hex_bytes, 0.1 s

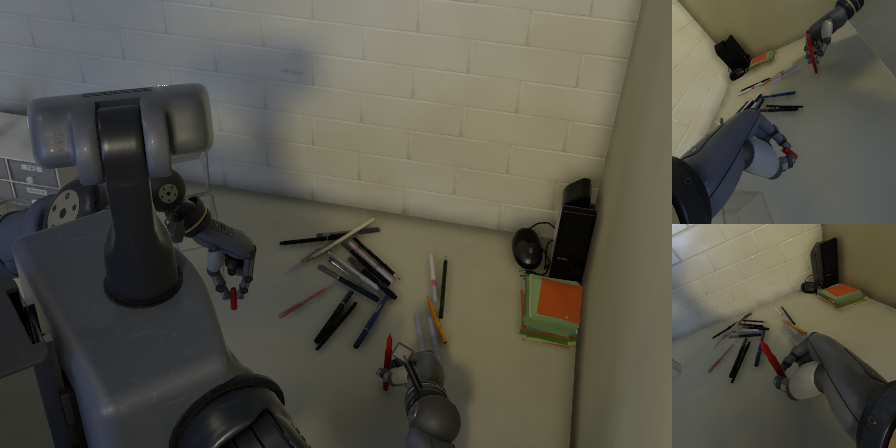R 101 1139 1059, -60 58 56, 68 0 73, 0, tips 15 37 124, 16 58 125, 6 45 63, -10 43 55, -22 42 51. L -157 1098 1197, 2 98 -17, -99 -1 -13, 2, tips 15 -33 124, 16 -55 126, 7 -45 63, -10 -42 57, -22 -42 51. Camera 1190, 1 62 78, 100 -1 0

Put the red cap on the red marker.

800800800800800800FFF80080080080080080080080080080080080080080080088D73A7577F27F9861FFF800800800800800800800800800800800800800800800
